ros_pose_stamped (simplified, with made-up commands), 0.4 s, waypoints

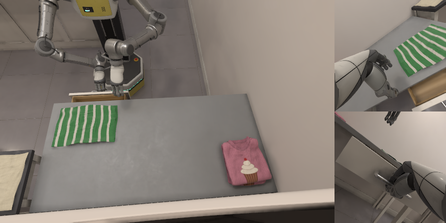R 632 17 710, 60 0 -80, 80 0 60, 0, tips 18 49 132, 23 57 135, 6 54 133, -12 57 132. L 772 179 962, -5 -5 -100, -100 -1 6, 71, tips 12 -7 134, 25 -94 135, 6 -94 136, -12 -95 131. Base. Camera 1378 395 1844, -44 6 -89, 7 100 3
right_pose: {position: {x: 0.6323, y: 0.0172, z: 0.7101}, orientation: {x: 0.670, y: 0.671, z: 0.225, w: 0.224}}
right_gripper: {position: 0.0000}
right_thumb: {thumb_x: 0.0184, thumb_y: 0.0485, thumb_z: 0.1316}
right_index: {index_x: 0.0230, index_y: 0.0574, index_z: 0.1347}
right_middle: {middle_x: 0.0056, middle_y: 0.0538, middle_z: 0.1329}
right_ring: {ring_x: -0.0118, ring_y: 0.0569, ring_z: 0.1325}
left_pose: {position: {x: 0.7715, y: 0.1786, z: 0.9615}, orientation: {x: 0.711, y: -0.702, z: -0.001, w: 0.038}}
left_gripper: {position: 0.0707}
left_thumb: {thumb_x: 0.0115, thumb_y: -0.0074, thumb_z: 0.1338}
left_index: {index_x: 0.0251, index_y: -0.0942, index_z: 0.1351}
left_middle: {middle_x: 0.0062, middle_y: -0.0944, middle_z: 0.1356}
left_ring: {ring_x: -0.0116, ring_y: -0.0948, ring_z: 0.1313}
base: {forward: 0.0000, left: 0.0000, turn_left: 0.000}

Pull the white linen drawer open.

right_pose: {position: {x: 0.5969, y: 0.0185, z: 0.7121}, orientation: {x: 0.671, y: 0.670, z: 0.224, w: 0.224}}
right_thumb: {thumb_x: 0.0194, thumb_y: 0.0755, thumb_z: 0.1177}
right_index: {index_x: 0.0200, index_y: 0.0364, index_z: 0.1237}
right_middle: {middle_x: 0.0055, middle_y: 0.0477, middle_z: 0.1294}
right_ring: {ring_x: -0.0111, ring_y: 0.0493, ring_z: 0.1290}
left_pose: {position: {x: 0.7709, y: 0.1786, z: 0.9622}, orientation: {x: 0.711, y: -0.702, z: -0.001, w: 0.038}}
left_gripper: {position: 0.0711}
left_thumb: {thumb_x: 0.0117, thumb_y: -0.0074, thumb_z: 0.1338}
left_index: {index_x: 0.0250, index_y: -0.0944, index_z: 0.1351}
left_ring: {ring_x: -0.0115, ring_y: -0.0941, ring_z: 0.1317}
